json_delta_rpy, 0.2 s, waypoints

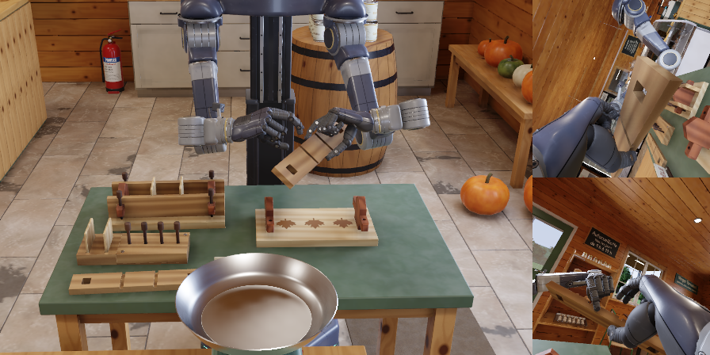R 546 26 295, -1 86 -52, 29 50 82, 47, tips 15 16 124, 24 78 125, 6 78 125, -10 40 66, -21 39 60. L 529 97 266, 28 -70 -66, 41 71 -58, 36, tips 16 -12 124, 16 -80 125, 6 -45 63, -11 -42 56, -22 -42 51. Base. Camera 2015 -79 895, -90 3 -43, 3 100 0

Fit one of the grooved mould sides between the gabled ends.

{"right": {"position": {"x": -0.3, "y": 8.5, "z": -5.1}, "grip": 0.40, "thumb": {"thumb_x": 0.0, "thumb_y": 5.0, "thumb_z": 0.0}, "index": {"index_x": 0.0, "index_y": -5.0, "index_z": 0.0}, "middle": {"middle_x": 0.0, "middle_y": -4.0, "middle_z": 0.0}, "ring": {"ring_x": -0.1, "ring_y": 0.2, "ring_z": -0.1}, "little": {"little_x": -0.1, "little_y": 0.8, "little_z": -0.3}}, "left": {"position": {"x": -0.1, "y": 0.5, "z": -0.1}, "grip": 0.22, "thumb": {"thumb_x": 2.0, "thumb_y": -33.0, "thumb_z": -7.9}, "index": {"index_x": 2.9, "index_y": 31.9, "index_z": -8.1}, "ring": {"ring_x": 0.0, "ring_y": 0.8, "ring_z": 1.1}, "little": {"little_x": 0.4, "little_y": 0.0, "little_z": 0.0}}, "base": {"forward": 0.5, "left": 0.7, "turn_left": 0.0}}
